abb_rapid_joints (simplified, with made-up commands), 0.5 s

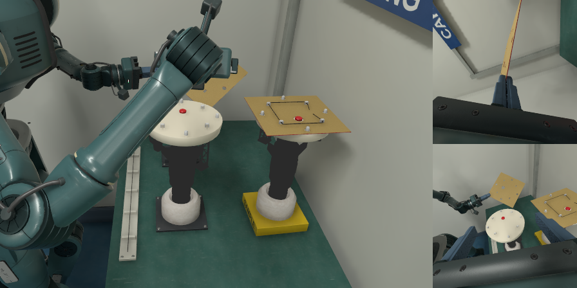R joints 49 49 -16 102 -65 83 -38, 461 -183 1248, 13 91 -40, 99 -14 0, 110. L joints -15 52 -33 136 -63 -65 148, 406 274 1052, 98 20 4, -8 55 -83, 1. Torso joints 486. Base. Camera 379 -857 1505, 16 83 -54, 99 -15 7
T_ROB_R: MoveAbsJ [49.2,48.6,-16.3,101.7,-64.7,83.2,-38.2], v10, fine, tool0;
T_ROB_R: g_MoveTo 110.0;
T_ROB_L: MoveAbsJ [-15.2,51.6,-32.7,136.2,-62.9,-64.7,147.7], v10, fine, tool0;
T_ROB_L: g_MoveTo 0.5;
Set_torso [486.2];
Set_base [0.0,0.0,0.0];

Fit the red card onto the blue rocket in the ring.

T_ROB_R: MoveAbsJ [49.2,48.6,-16.3,101.7,-64.6,83.2,-38.2], v10, fine, tool0;
T_ROB_L: MoveAbsJ [-27.4,40.0,-16.1,138.6,-66.3,-37.6,172.0], v150, fine, tool0;
T_ROB_L: g_MoveTo 0.0;
Set_base [0.1,0.1,0.0];
